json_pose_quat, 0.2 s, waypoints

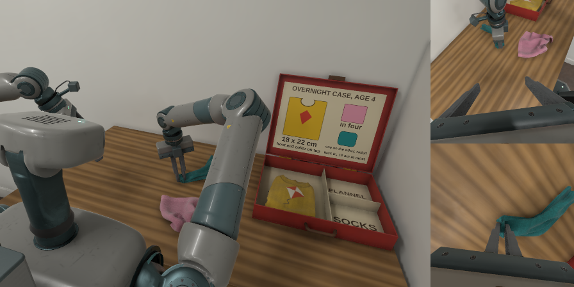R 611 -5 15, 8 -13 -99, 56 -82 15, 14. L 446 224 190, 32 -42 -85, -79 -62 1, 128. Base. Camera -207 -337 651, 85 21 -48, 27 -96 6
{"right": {"position": [0.611, -0.005, 0.015], "rotation": [0.073, 0.952, 0.295, 0.021], "gripper": 0.014}, "left": {"position": [0.446, 0.224, 0.190], "rotation": [0.124, 0.865, -0.420, 0.246], "gripper": 0.128}, "base": [0.000, 0.000, 0.000]}

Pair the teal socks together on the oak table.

{"right": {"position": [0.612, -0.007, 0.014], "rotation": [0.097, 0.950, 0.295, 0.027], "gripper": 0.007}, "left": {"position": [0.446, 0.225, 0.190]}}
